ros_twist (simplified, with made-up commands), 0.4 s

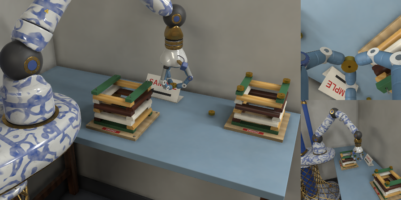R 489 -209 942, 1 0 -100, -44 90 0, 20, tips 0 -19 132, 14 8 132, -16 9 132. Base. Camera -430 -826 1463, 70 55 -46, 61 -79 0

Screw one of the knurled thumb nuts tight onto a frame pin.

twist: {linear: {x: -0.194, y: 0.121, z: 0.081}, angular: {x: -0.01, y: 0.00, z: 0.58}}
gripper: {position: 0.005}
thumb: {thumb_x: 0.000, thumb_y: 0.000, thumb_z: 0.000}
index: {index_x: 0.000, index_y: 0.000, index_z: 0.000}
middle: {middle_x: 0.000, middle_y: 0.000, middle_z: 0.000}
cmd_vel: {linear: {x: 0.000, y: 0.000}, angular: {z: 0.000}}
